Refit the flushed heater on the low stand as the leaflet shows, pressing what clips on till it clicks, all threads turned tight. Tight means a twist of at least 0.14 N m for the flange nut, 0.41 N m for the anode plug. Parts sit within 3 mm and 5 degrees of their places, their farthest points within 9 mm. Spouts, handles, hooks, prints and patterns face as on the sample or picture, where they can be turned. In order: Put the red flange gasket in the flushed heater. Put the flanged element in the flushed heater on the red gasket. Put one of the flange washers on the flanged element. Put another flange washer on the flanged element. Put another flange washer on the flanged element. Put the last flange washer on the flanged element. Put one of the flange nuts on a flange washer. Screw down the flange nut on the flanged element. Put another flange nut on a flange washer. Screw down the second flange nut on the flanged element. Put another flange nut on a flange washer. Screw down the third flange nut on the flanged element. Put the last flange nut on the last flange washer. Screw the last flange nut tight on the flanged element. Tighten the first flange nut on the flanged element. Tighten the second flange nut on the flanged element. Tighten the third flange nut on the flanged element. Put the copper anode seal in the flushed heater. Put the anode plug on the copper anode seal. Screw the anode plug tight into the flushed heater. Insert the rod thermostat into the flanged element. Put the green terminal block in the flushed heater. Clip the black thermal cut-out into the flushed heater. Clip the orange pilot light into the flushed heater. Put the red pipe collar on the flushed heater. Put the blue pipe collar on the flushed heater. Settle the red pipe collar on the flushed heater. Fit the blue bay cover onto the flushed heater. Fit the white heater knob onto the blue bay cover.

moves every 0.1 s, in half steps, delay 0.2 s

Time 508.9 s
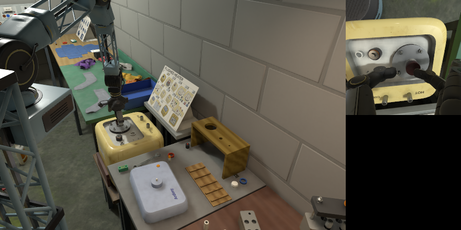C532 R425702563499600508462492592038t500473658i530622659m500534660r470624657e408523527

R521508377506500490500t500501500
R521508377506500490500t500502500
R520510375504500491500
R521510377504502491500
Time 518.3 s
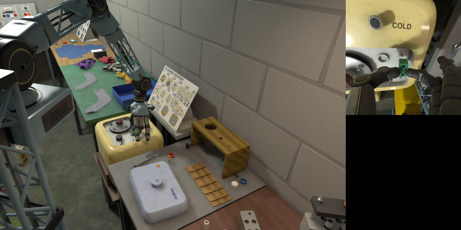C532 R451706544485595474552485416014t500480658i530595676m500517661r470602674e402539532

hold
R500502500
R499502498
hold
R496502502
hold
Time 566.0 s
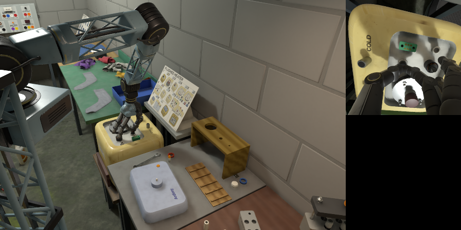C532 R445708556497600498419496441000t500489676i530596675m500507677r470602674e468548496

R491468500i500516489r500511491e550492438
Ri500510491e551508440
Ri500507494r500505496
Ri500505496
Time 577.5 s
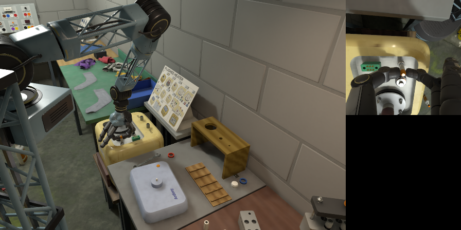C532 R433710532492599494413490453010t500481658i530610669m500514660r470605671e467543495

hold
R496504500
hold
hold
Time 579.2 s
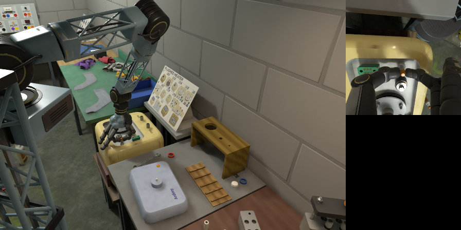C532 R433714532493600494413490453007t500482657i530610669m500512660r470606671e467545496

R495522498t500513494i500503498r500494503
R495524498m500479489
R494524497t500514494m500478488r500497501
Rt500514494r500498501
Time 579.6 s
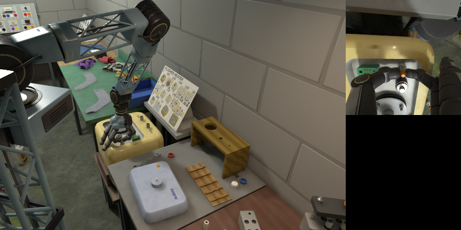C532 R433715532493600494412491453007t500482656i530604673m500513658r470599675e467546496

Ri500503498
hold
R492520498t500510495m500483491
R492512498t500504499i500501499m500493498
R492506498t500499500i500501500m500499500r500501500
R494504497m500500501
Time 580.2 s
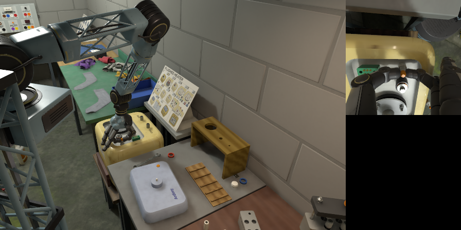C532 R433715532493600494412491452007t500482656i530605673m500513658r470595676e467547496

Rt500499500m500501500
Rt500499500i500501499
R496506500t500497500i500502499m500503500r500501499
Rt500496500m500504500
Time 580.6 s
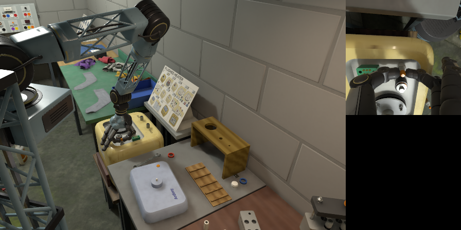C532 R433714532493600494412491453010t500480656i530604672m500514659r470596676e467546496

Rt500496500m500504500
Rt500498500i500503498m500503500r500506497
Rt500500501i500509494m500503501r500516491
R496502500t500500501i500507495m500503501r500518489
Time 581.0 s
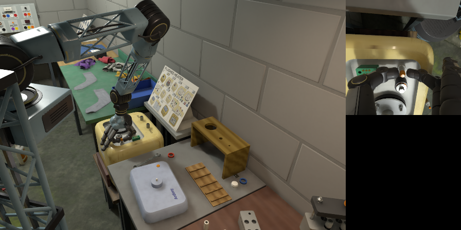C532 R433715532492600494413490453017t500477656i530607671m500518659r470597676e467546496

R496488500t500496501i500513490m500506501r500516489
R500472500t500493501i500510492m500508501r500514490
R523456492i500507495r500510492e573472405
R549454482500502500500i500506495m500505500e587472384
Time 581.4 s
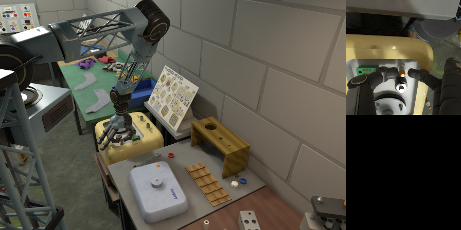C532 R433714532492600494413490453022t500476657i530613667m500521660r470614666e467545496

R586468469500516500500i500505496r500503497e599480361
R609488458497536499500m500501500e604502349
R624500455498556496500r500501499e601512344
R625506454500568496500
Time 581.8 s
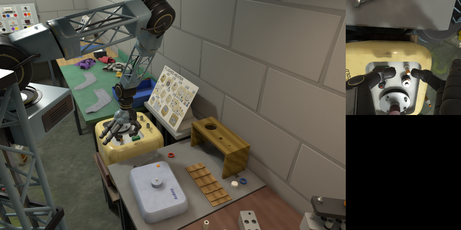C532 R443704528492600495411491455035t500470658i530622659m500528660r470623658e473536487

R624508455500574496500
R624510457500576496500e575530358
R623514458500574496500e573546359
R616520457499570494500e566554370
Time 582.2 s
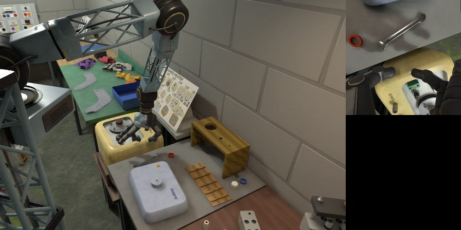C532 R470704519492600498400492496036t500469658i530624657m500529660r470625657e483532470

R595524466499560494500e558566386
R572530477499546494500
R540532489500526496500
R516534496
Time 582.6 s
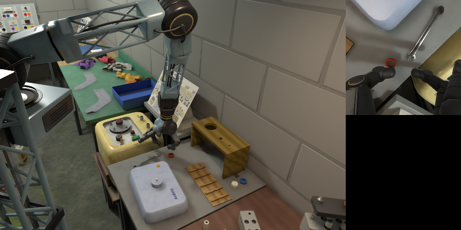C532 R495707510494600502410494543036t500469658i530624657m500529660r470625657e488532458

R499524503
hold
hold
hold
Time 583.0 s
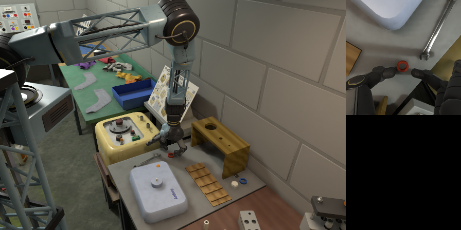C532 R502712507495600502415494552036t500469658i530624657m500529660r470625657e490537457

hold
hold
R496504505
hold
hold
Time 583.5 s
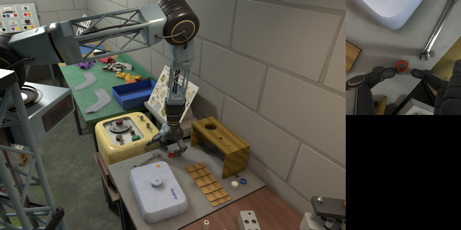C532 R502712507495600503414494551036t500469658i530624657m500529660r470625657e490537457

hold
R493514504
R493522504
R493528504499506498500
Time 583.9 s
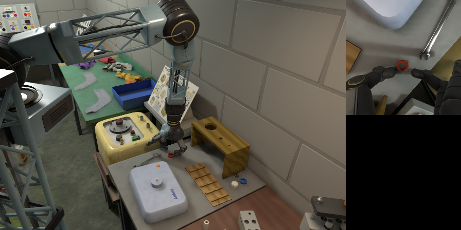C532 R502712508495600503414494551036t500469658i530624657m500529660r470625657e490537457

R496526505
R493524504
R492518502
R493512504
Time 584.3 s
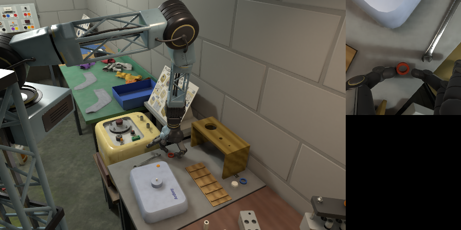C532 R502716508495600503415494552036t500469658i530624657m500529660r470625657e490540458

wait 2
Rt500502500m500498500
Rt500505500m500495500
Rt500505500m500495500
Rt500504500m500495500
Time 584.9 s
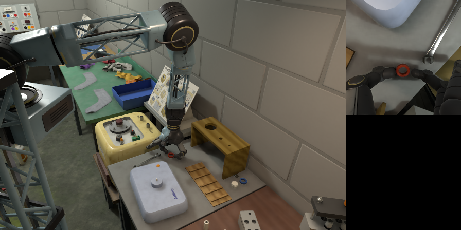C532 R502718508495600503415494552035t500470658i530624657m500528660r470625657e490541459

Rt500503500m500495500
Rt500498500m500499500
Rt500500499i500498502m500496498r500497503
Ri500495505m500495497r500494505
Rt500503499i500493506m500495498r500493506
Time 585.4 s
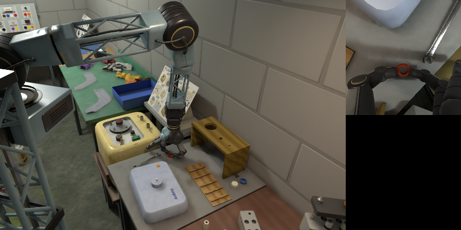C532 R502718508495600503415494552027t500474658i530624657m500523661r470625657e490541459

Ri500493506r500492506
Rt500504499i500493506m500494498r500492506
Rt500504498i500493505m500493497r500492506
Rt500505498i500494505r500492505
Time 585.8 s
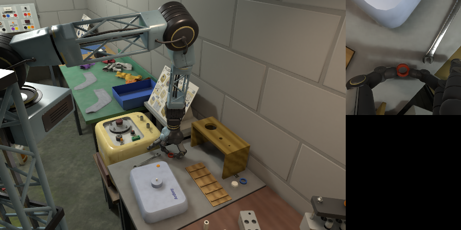C532 R502718508495600503415494552026t500473658i530618663m500523660r470618663e490541459

Ri500494504r500492505
Ri500493504r500492505
Ri500494504r500492505
Ri500494503r500492505
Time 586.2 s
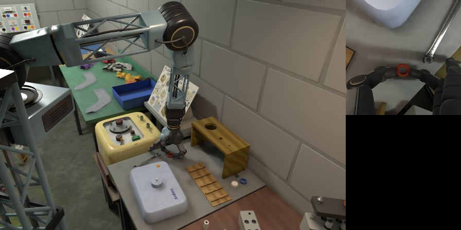C532 R502718508495600503415494552026t500473658i530611668m500523660r470608669e490541459

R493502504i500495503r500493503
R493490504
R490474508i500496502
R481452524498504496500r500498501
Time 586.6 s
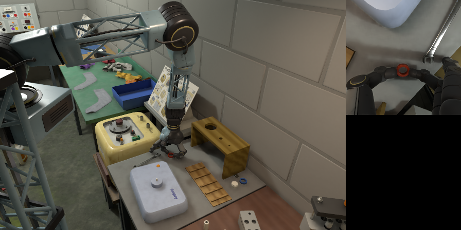C532 R502717508495600503415494552026t500473658i530603673m500523660r470599675e490541459

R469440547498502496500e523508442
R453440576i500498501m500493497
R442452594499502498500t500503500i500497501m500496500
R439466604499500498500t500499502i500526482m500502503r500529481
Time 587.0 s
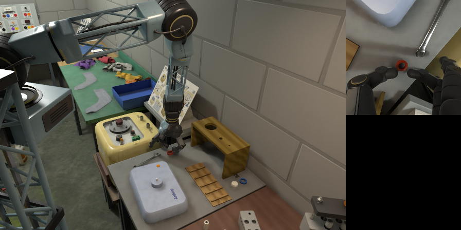C532 R499708512496600503414495551018t500476656i530599675m500517658r470596676e488533461

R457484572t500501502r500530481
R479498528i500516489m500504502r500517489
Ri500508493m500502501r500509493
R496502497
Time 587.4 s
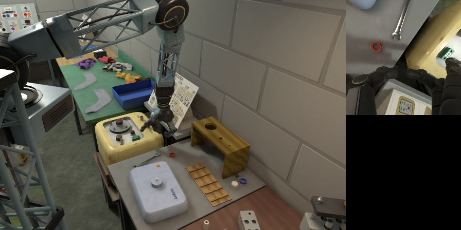C532 R489699530496600503414495550016t500478658i530617664m500517659r470616664e481529471

R497504495t500497500m500504500
R504508486t500493500m500508500
R518516467499502498500t500491500m500509500
R529522450500504500500m500507500
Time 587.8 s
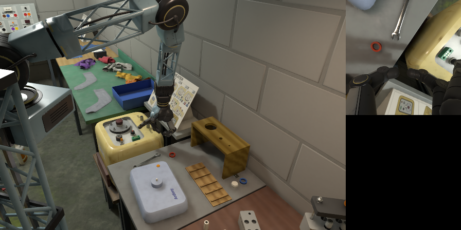C532 R489699529496600503414495550018t500478658i530624657m500519660r470625657e481528471

R537530439
R544534430500504500500e571576372
R539538438e567584376
R527542453499504498500e558588390
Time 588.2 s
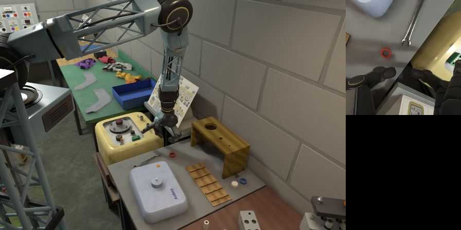C532 R496702519495600503414494551034t500470658i530625657m500528660r470625657e485529464

R512542475e549594411
R502536492498504496500e542590427
R496524502e537576430
Re535568431
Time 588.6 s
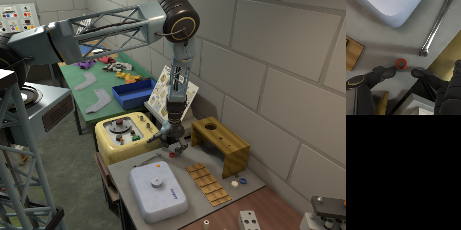C532 R503710508495600503415494552036t500470658i530625657m500528660r470625657e490535456

hold
hold
R492514507
R492524507
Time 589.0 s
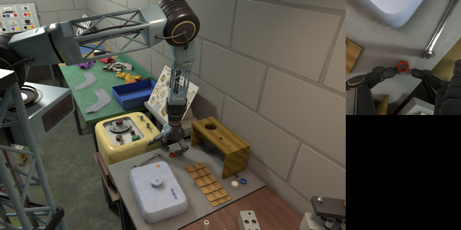C532 R504712508495600503415494552036t500470658i530625657m500528660r470625657e490537456

R492530507
R494528506
R493524504
R493518504
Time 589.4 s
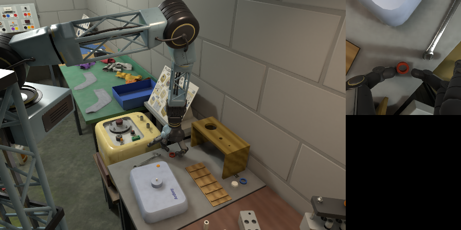C532 R503715508495600503415495552036t500470658i530625657m500528660r470625657e490540458

hold
hold
Rt500504500m500498500
Rt500507500m500495500
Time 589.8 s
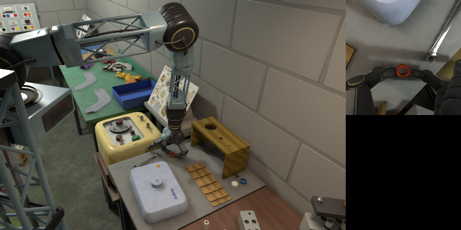C532 R503718508495600503414495551036t500470658i530625657m500528660r470625657e490542459

hold
Rt500504500m500495500
R493506504t500498499m500498499
Rt500500499i500496503m500495498r500498502
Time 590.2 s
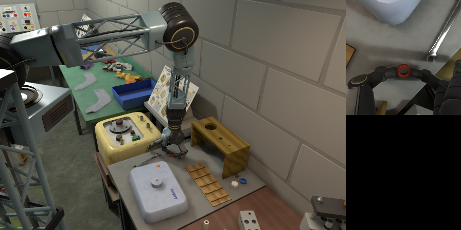C532 R503718508496600503414495551028t500475658i530625657m500526661r470625657e490542459

Ri500493506m500495497r500495505
Rt500503499i500493506m500495498r500493506
Ri500492506r500493506
Ri500492506r500494505
Ri500492506
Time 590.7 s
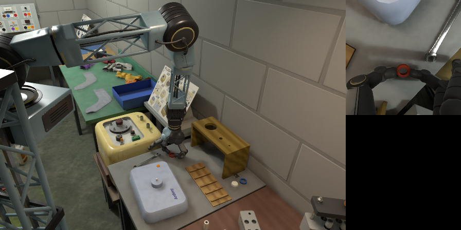C532 R503718508496600503414495551027t500473658i530619661m500523659r470620661e490542459

Ri500492505
hold
hold
R493502504
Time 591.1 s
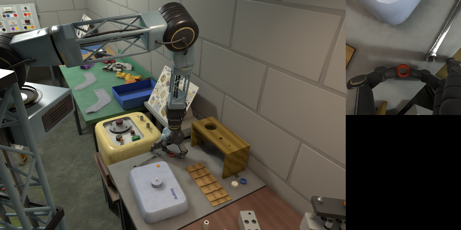C532 R503718508496600503414494551027t500474658i530610668m500523659r470615666e490542459

R493500504
R494494506
R494490506t500504499i500497502m500495499r500498501
R494488506t500504498i500494503m500494498r500497502
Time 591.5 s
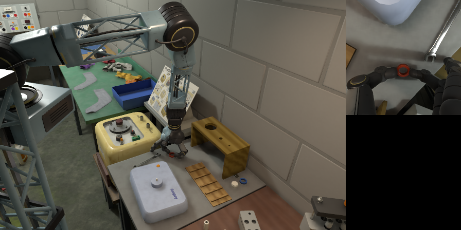C532 R503717508495600503414494551026t500474658i530607670m500523659r470614666e490541459

R493492504i500492504r500496503
R493498504t500505498i500492504m500493498r500493504
Ri500494503r500494504
Rr500497502
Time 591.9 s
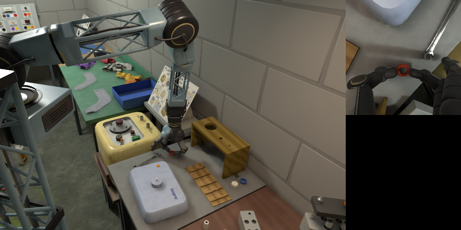C532 R503714508496600503414495551026t500474658i530602673m500523660r470612668e490539458

Rt500504498m500493497r500496502
R492504507
R490500510
R485494515i500499501r500496502
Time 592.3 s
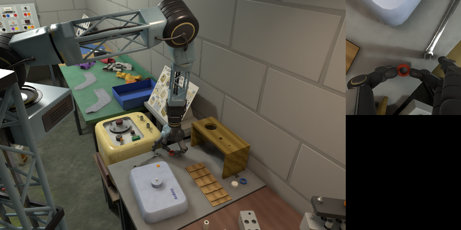C532 R503714508496600503414495552026t500475658i530596675m500523661r470604672e490539458

R480490525
R474488535497504499500r500496502
R472490541
R472492541
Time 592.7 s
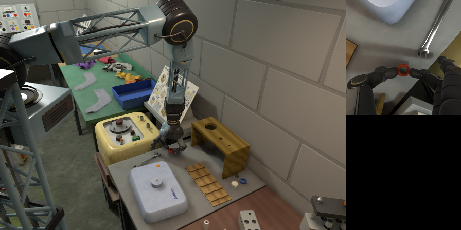C532 R501712512496600503415494552026t500475658i530595676m500523661r470600674e489537460

R477496533499502498500i500499500r500497501
R481498524
R486502512
Rr500498501
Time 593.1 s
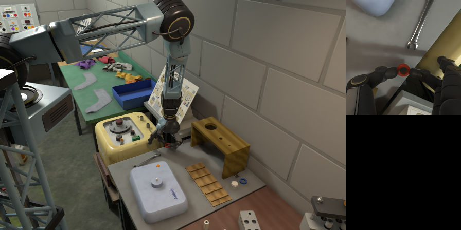C532 R497709518495600503415495552026t500475658i530594676m500523661r470597676e486536465

hold
R495504503
hold
hold
R492494507
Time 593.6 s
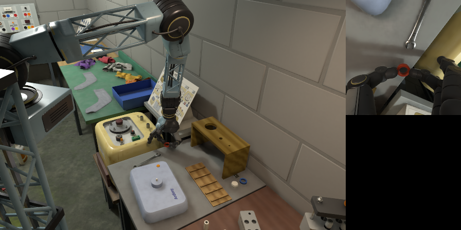C532 R497709519495600503415495552026t500475658i530594676m500523661r470595677e486536466

R489480513
R478468530499500498500
R466466551
R454470573499498498500e521538472
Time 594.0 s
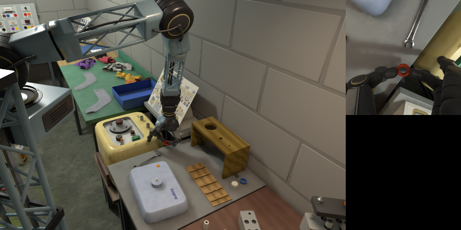C532 R496706520495600503415495552026t500475658i530594676m500523661r470594677e486534466

R445476587e520548482
R442484594e518552490
R440488595499498498500e516556496
R439494593e515560498
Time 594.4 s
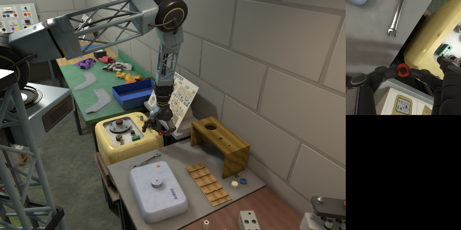C532 R487699535495600503414495551026t500475658i530594676m500523661r470594677e481530473

R439494593
R441496592502498499500
R441496592
R439496593
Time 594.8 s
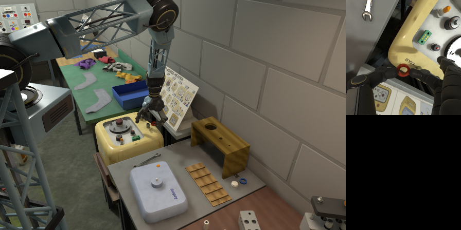C532 R476696554496600502414495550026t500475658i530594676m500523661r470594677e474533485

R441498592499498498500
R441504592e511568503
R445508587
R453516572
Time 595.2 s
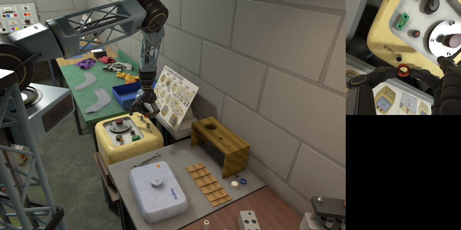C532 R464695573496600503413495549026t500475658i530594676m500523661r470594677e465538496

R463520557
R474526532
R489526513
R495518503
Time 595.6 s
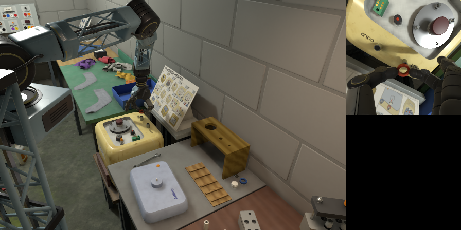C532 R456698587496600502413496549026t500475658i530594676m500523661r470594677e457547505

hold
hold
hold
hold
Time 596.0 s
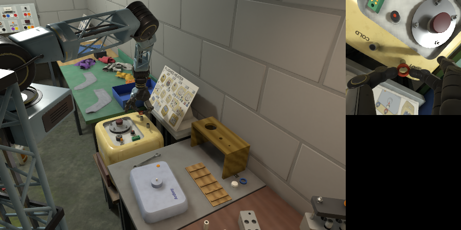C532 R455700587496600503413495549026t500475658i530594676m500523661r470594677e456549507

hold
hold
R495506503
hold
Rt500504499m500492496
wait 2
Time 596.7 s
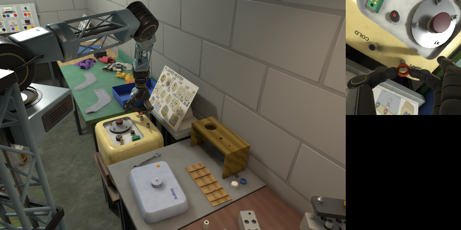C532 R455701588496600503413495549026t500475658i530594676m500523661r470594677e456550507

R496510500498500501500
R496516500
R497522499498500501500
R498526501
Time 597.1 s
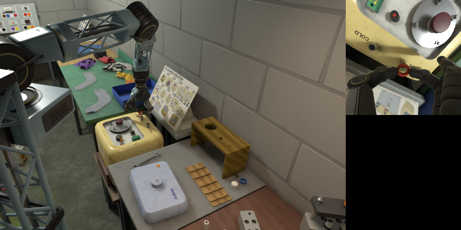C532 R455701587496600503413495549026t500474659i530594676m500523660r470594677e456550507

R496528502
R496528502
R496526500
R496524500
